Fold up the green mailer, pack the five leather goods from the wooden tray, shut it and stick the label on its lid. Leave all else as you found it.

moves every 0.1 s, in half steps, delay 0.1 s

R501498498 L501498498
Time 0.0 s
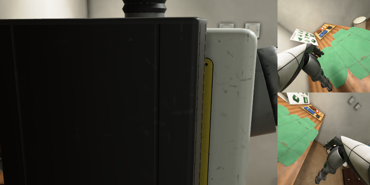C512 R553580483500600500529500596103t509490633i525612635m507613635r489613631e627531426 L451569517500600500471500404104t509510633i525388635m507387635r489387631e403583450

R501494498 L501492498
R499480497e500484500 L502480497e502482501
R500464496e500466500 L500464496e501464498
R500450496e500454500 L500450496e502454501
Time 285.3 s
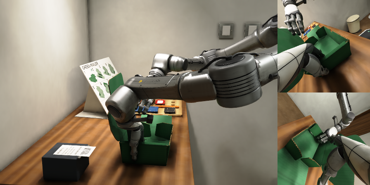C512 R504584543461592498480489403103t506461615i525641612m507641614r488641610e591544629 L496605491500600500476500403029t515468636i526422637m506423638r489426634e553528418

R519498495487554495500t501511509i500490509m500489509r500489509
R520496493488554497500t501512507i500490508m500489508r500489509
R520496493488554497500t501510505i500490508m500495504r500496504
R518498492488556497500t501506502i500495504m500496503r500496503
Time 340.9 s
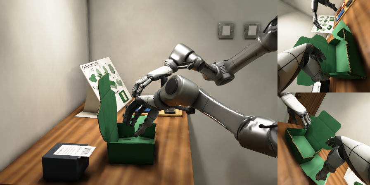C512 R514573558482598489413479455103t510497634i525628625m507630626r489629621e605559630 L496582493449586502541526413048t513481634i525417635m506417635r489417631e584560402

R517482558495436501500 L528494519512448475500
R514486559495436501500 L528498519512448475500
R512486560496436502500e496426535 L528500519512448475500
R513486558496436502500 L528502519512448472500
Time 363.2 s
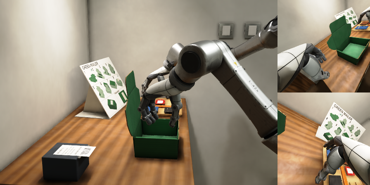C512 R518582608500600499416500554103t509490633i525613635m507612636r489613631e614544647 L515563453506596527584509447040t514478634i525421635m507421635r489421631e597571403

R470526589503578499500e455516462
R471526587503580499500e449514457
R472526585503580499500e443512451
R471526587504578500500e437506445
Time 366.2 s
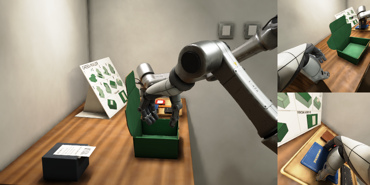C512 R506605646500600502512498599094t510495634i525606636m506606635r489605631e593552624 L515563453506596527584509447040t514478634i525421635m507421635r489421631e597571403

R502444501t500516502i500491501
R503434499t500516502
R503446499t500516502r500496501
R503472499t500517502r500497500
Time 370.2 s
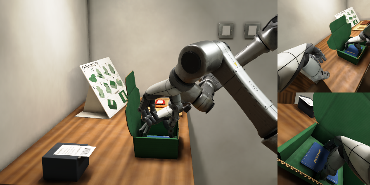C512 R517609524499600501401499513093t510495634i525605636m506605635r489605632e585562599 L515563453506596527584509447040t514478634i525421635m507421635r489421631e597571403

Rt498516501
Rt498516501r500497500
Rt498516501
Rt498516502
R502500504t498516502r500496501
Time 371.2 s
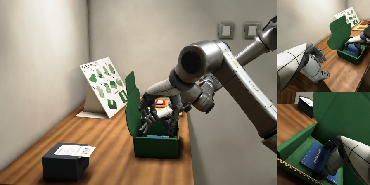C512 R517609525498600500401498512093t509495634i525605636m507605635r489605631e586562600 L515563453506596527584509447040t514478634i525421635m507421635r489421631e597571403

Rt500500499i499500500m500501500r500500501
Rt500499500i500501500
Rm500501500r500501500
Rt500500501i500501500m500501500
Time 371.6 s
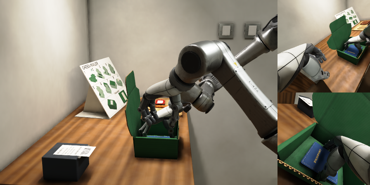C512 R516609525499600500401499513097t509493633i525606636m507606635r489606632e586562600 L515563453506596527584509447040t514478634i525421635m507421635r489421631e597571403

Ri500501500m500502500r500502500
Rt500497499i500503500m500505500r500504500
Rt500498499m500505500
hold
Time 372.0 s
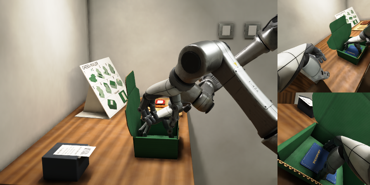C512 R516609525499600500401499513101t509491633i525610636m507609635r489609632e586562600 L515563453506596527584509447040t514478634i525421635m507421635r489421631e597571403

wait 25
Rm500500499
hold
hold
Rm500501500
hold
hold
hold
Rm500501501
hold
hold
hold
hold
R502494501
R502482501
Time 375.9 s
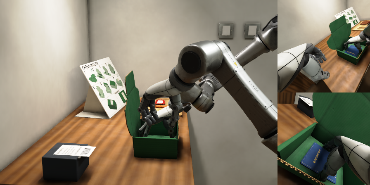C512 R516609525499600500401499513103t509491633i525610636m507611636r489610632e586562600 L515563453506596527584509447040t514478634i525421635m507421635r489421631e597571403

R503448502m500499499
R503404502i500501500m500501500r500502500e473464507
R507384520r500503500e471452522
R517388551i500502499
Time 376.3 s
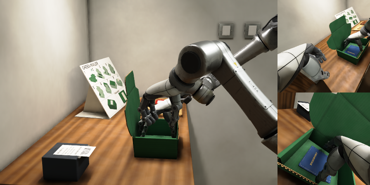C512 R517598525498600500401498513103t509491633i525610636m507611635r489611632e583558601 L515563453506596527584509447040t514478634i525421635m507421635r489421631e597571403

R527418585501502498500
R535456612
R537482628501502498500e559482606
R537490632501504498500e571476610
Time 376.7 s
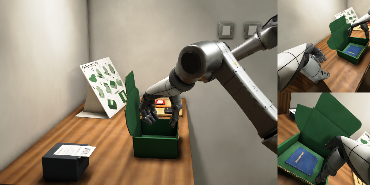C512 R521581541498600500401498514103t509491633i525607636m507612636r489613632e586552615 L515563453506596527584509447040t514478634i525421635m507421635r489421631e597571403

R530492633e576470604
R517494635e579466596
R503498635501502498500e576460585
R489500635500504500500e567454571
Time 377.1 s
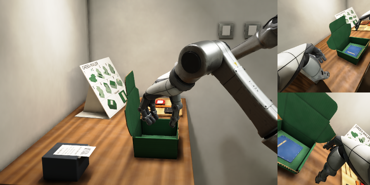C512 R527579569499600500401499515103t509491633i525607636m507612636r489613632e602546638 L515563453506596527584509447040t514478634i525421635m507421635r489421631e597571403

R481500632500504500500
R480500631
R480500631500502500500
R479500633500504500500
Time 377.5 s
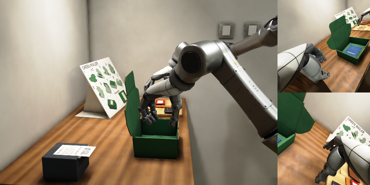C512 R523580598500600500401500517103t509491633i525607636m507612636r489613632e616536652 L515563453506596527584509447040t514478634i525421635m507421635r489421631e597571403

R480502631
R478500630e526462522
R478500630501504503500e518464517
R480500631
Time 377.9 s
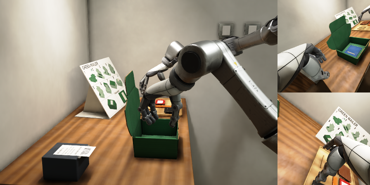C512 R518581627500600500402500518103t509491633i525607636m507612636r489613632e624527659 L515563453506596527584509447040t514478634i525421635m507421635r489421631e597571403

R480500631
R478500630502504501500
R479500629
R479504629
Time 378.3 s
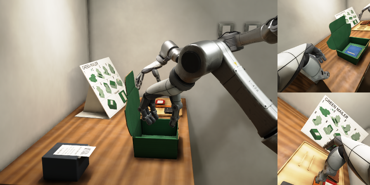C512 R512581655500600500402500521103t509491633i525607636m507612636r489613632e626522660 L515563453506596527584509447040t514478634i525421635m507421635r489421631e597571403

R482526612502502501500
R486564580
R493570544
R498538515
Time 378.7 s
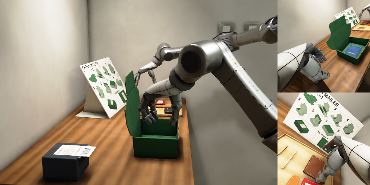C512 R508588679500600499402500522103t509491633i525607636m507612636r489613632e619523658 L515563453506596526584509447040t514478634i525421635m507421635r489421631e597571403

hold
R503498495
hold
R504518493502502501500t501506501i500502499m500497500r500497500
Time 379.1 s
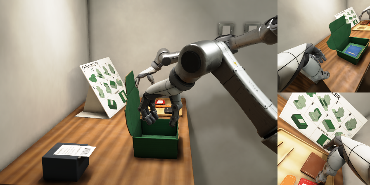C512 R508593682500600500402500522103t509491633i525607636m507612636r489613632e617526656 L515563453506596527584509447040t514478634i525421635m507421635r489421631e597571403

R508552486t501507501i500501499m500495500r500495500
R509566484501500503500i500501499
R506552490501500503500i500503498m500496499r500496500
R502530497m500497500r500497500
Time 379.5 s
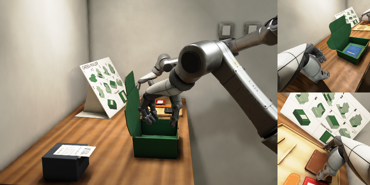C512 R508602680499600501403499522092t510497634i524604637m507608636r489608632e618531655 L515563453506596527584509447040t514478634i525421635m507421635r489421631e597571403

R497510498
R494502499t500504500i501507498r500498500
R494502499t500508501i501505499m500499500
R496504500t500508501m500498500r500498500
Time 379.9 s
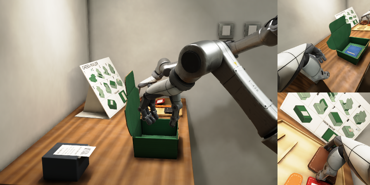C512 R508606680498600501403498523091t510498634i524604637m507605636r489605632e616534653 L515563453506596527584509447040t514478634i525421635m507421635r489421631e597571403

R498504499t500507501i500501500m500498500r500498500
R501502498t500506500
Rt500505500m500499500
Rt499494499i500499499m500501500r500502500
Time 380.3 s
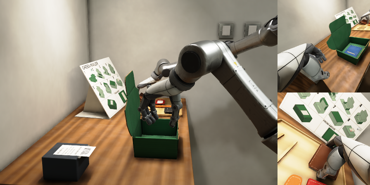C512 R507607680499600501403498523086t511503634i525607637m507603636r489603632e615535652 L515563453506596527584509447040t514478634i525421635m507421635r489421631e597571403

Rt499493500i500501499
Rt499493499i500499499
Rt500498500
Rt500501500
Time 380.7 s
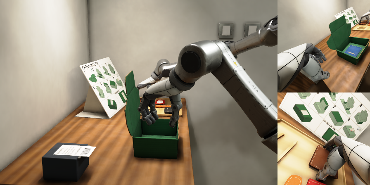C512 R507607680498600501403498523092t510496634i525605636m507604636r489605632e615535652 L515563453506596527584509447040t514478634i525421635m507421635r489421631e597571403

R505496496
hold
R502496497
hold
hold
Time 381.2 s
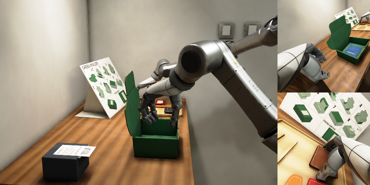C512 R507607680498600501403498523091t510497634i525605636m507604636r489605632e616535652 L515563453506596527584509447040t514478634i525421635m507421635r489421631e597571403

Rt500501500i500499500m500499500r500499500
Rt501505500i500496500m500495500r500496500
hold
Rt501504500i500496500m500495500r500496500
Rt500499500i500496500m500501500r500496500
Rm500501500r500501500
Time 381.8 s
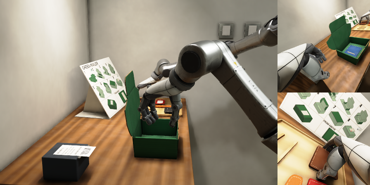C512 R507607680498600501403498523083t510501634i525600636m507600636r489601631e615535652 L515563453506596527584509447040t514478634i525421635m507421635r489421631e597571403

Ri500496500r500501500
Rt500504501i501500500m500499500r499500500
Rt501511501i500497500m500497500r500499500
R503492499t501517501i499494501m500495500r500498500
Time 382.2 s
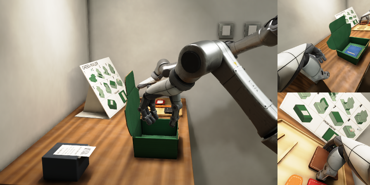C512 R507607680498600501403498523084t510499634i525598636m507601636r489601631e615535652 L515563453506596527584509447040t514478634i525421635m507421635r489421631e597571403

R503488499t501517500i499491500
R501482498t500516500m500495499r500497500
R502474497t500515500
R504462498t500515501m500495500e499476509
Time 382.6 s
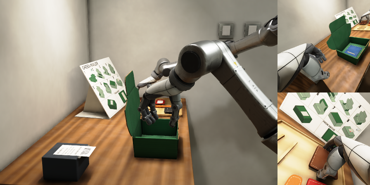C512 R507606680498600501403498523080t511502634i525598635m507600635r489601631e616534653 L515563453506596527584509447040t514478634i525421635m507421635r489421631e597571403

R503450499t500516500m500496500r500497500
R501436498t500516500
R502434497t500516500
R502456497t500516500
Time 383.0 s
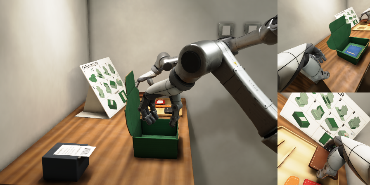C512 R507596680498600501403498523080t511502634i525598635m507599635r489601631e618528656 L515563453506596526584509447040t514478634i525421635m507421635r489421631e597571403

Rt500516500
R501496498t500516500
Rt500516500
R503492495t500516500
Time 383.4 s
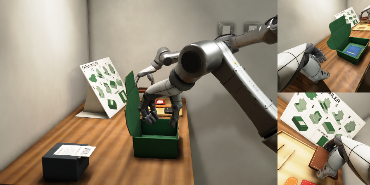C512 R507591680498600501403498523080t511502634i525598635m507599635r489601631e618525657 L515563453506596527584509447040t514478634i525421635m507421635r489421631e597571403

R506464478t500516500
R512438456t500516501
R517446427t500516501
R519474403500498500500t500516500
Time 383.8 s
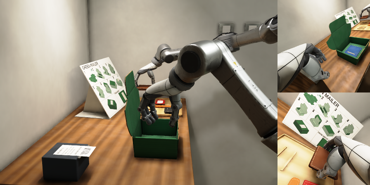C512 R508584675498600501403498523080t511502634i525598635m507599635r489601631e621522659 L515563454506596526584509447040t514478634i525421635m507421635r489421631e597571403

R518492393t500516500
R518496393498498499500t499516500
R521496392498498499500t499516500e501510498
R522496390498496499500t499516500
